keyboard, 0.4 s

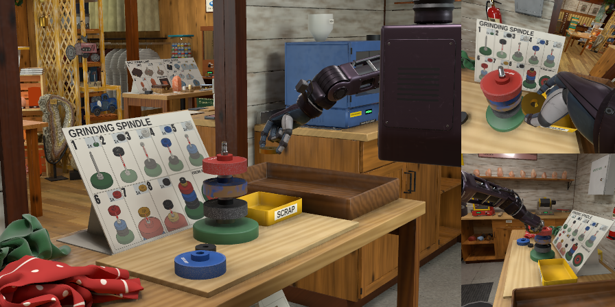R 88 259 1559, -39 86 -31, -62 0 78, 28, tips 12 11 104, 13 66 105, 5 38 53, -8 34 48, -18 34 44. Base. Camera 1325, 0 17 99, 100 2 0

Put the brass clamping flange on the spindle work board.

> d13 f88 s28 e1 x16 ring 0 1 -1 little 0 1 -1
